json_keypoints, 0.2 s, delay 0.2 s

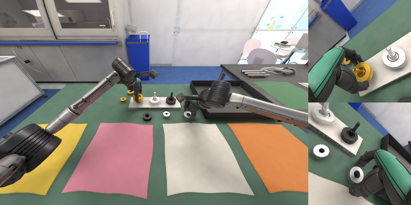R 533 -172 21, 0 0 -100, 100 -1 0, 67, tips 15 6 124, 23 87 126, 6 88 126, -10 40 66, -22 39 60. L 631 87 55, 0 0 -100, -100 0 0, 48, tips 15 -14 124, 24 -77 126, 6 -77 125, -10 -43 56, -22 -42 51. Base. Head 0 28. Camera 191 0 395, 75 0 -66, 0 -100 0
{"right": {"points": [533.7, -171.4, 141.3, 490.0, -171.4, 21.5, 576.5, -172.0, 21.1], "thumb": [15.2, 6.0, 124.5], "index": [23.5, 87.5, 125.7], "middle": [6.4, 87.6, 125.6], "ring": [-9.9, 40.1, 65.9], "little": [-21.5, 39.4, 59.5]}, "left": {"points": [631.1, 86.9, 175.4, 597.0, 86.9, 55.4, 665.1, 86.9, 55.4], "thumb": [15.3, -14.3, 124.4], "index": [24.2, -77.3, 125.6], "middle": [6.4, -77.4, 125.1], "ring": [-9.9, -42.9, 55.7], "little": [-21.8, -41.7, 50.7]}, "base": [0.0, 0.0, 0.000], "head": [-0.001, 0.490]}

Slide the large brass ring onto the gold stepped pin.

{"right": {"points": [533.3, -171.5, 141.5, 489.6, -171.5, 21.6, 576.3, -172.1, 21.3], "thumb": [15.3, 5.4, 124.4], "index": [23.5, 87.6, 125.7], "middle": [6.4, 87.8, 125.6], "ring": [-9.9, 40.1, 66.1], "little": [-21.6, 39.2, 58.9]}, "left": {"points": [630.5, 87.5, 172.6, 603.8, 87.5, 52.6, 657.4, 87.5, 52.6], "thumb": [17.0, -36.7, 120.4], "index": [22.7, -65.6, 123.1], "middle": [6.2, -65.6, 122.1], "ring": [-10.0, -43.2, 55.6], "little": [-21.1, -40.9, 51.4]}, "base": [0.1, 0.2, 0.000]}
